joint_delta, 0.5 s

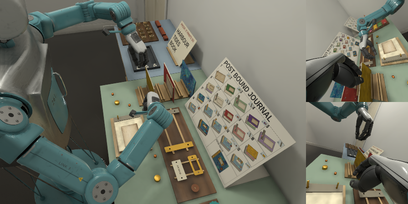R joints 51 29 -42 94 90 -66 -20, 485 -42 93, -25 40 -88, 45 85 27, 16, tips 15 32 124, 21 62 125, 4 64 125. L joints 88 45 -66 113 82 -71 10, 492 111 208, 0 0 -100, -57 82 0, 6, tips 15 -36 125, 21 -57 125, 4 -57 125. Torso joints 258. Base. Camera 368 -622 781, 17 65 -74, 97 -25 1

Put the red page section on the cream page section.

R443426598339549669661504t500497501i500502500m500501501 L500500500500500500500501t500500500i500500500m500500500 B500500500
